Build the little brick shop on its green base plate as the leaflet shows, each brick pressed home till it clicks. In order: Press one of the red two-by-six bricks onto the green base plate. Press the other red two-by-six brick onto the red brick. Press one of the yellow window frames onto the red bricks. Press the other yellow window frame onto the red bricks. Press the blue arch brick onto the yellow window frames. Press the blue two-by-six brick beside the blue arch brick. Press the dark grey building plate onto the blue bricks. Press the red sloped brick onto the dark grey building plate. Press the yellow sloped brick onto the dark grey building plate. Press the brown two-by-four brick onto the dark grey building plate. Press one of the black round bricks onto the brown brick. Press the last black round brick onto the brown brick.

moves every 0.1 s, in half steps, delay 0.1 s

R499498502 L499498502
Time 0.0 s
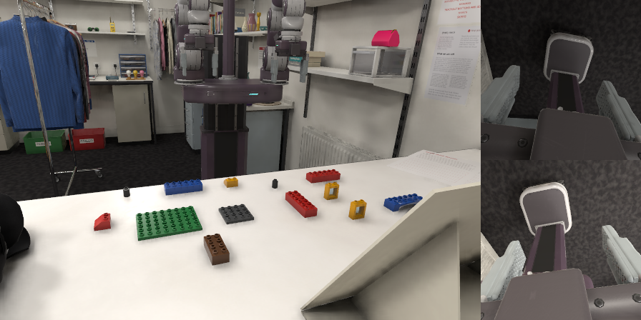C520 R466524534500600501402500478094e448431591 L542526529500600500403500477094e540434588

B502500497
B507499490
B513499480
B520498469
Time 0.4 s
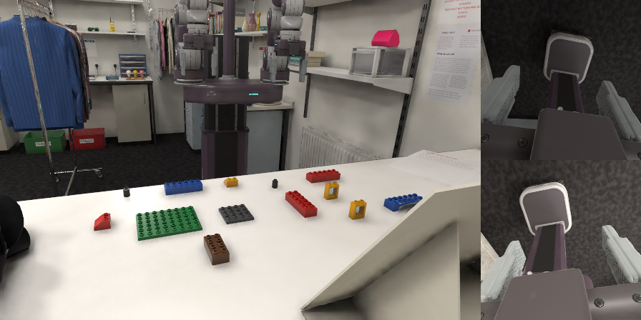C520 R464524534500600500402500480094e448431590 L541526527500600500402500479094e540434586

R500502494 B527497459
L500502494 B532496450
B537496442
B542495435
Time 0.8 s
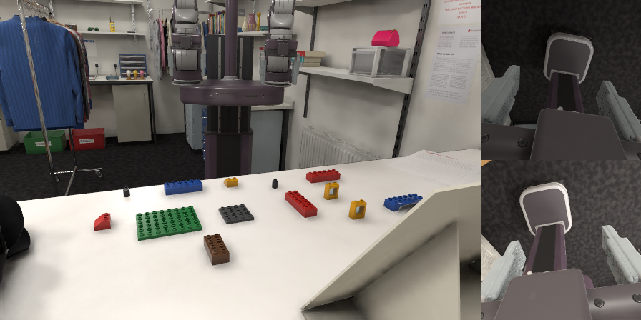C520 R455524525500600500400500493094e446431584 L530526508500600500400500492094e537434570

B546494429
B549493424
B551492421
B552492420
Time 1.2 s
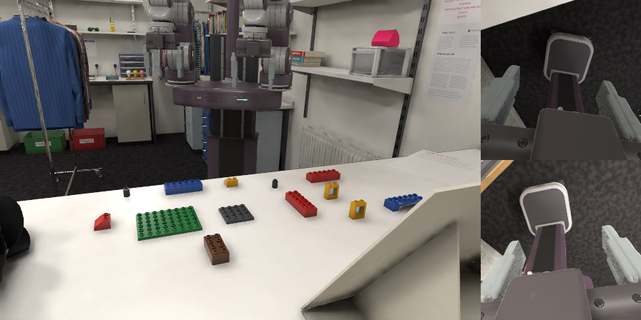C520 R437524515500600500401500515094e441431575 L506526482500600500401500514094e527434542

B552492419
B551493420
B550493422
B547493426
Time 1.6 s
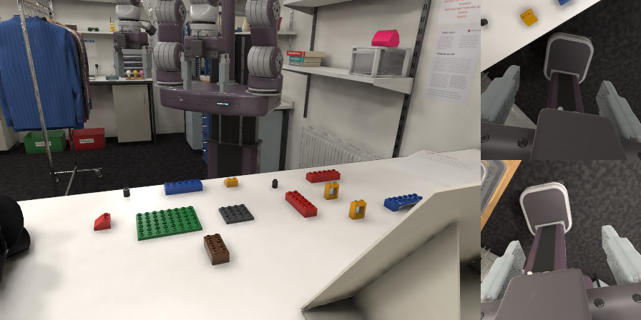C520 R414524508500600501407500538094e433431565 L474526459500600500407500537094e509434513

B544494432
B541495437
B536495444
B530496453
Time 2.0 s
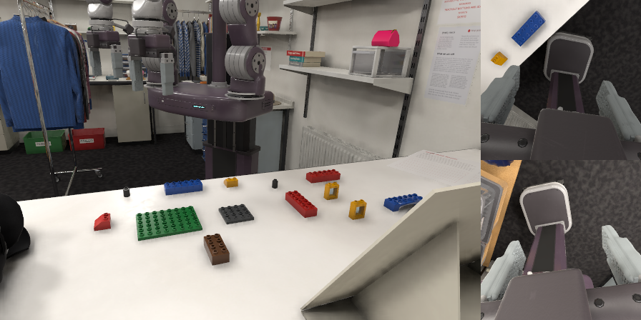C520 R397524506500600501416500554094e424431559 L447526448500600500415500553094e487434492

B524497463
B518498472
B511499482
hold
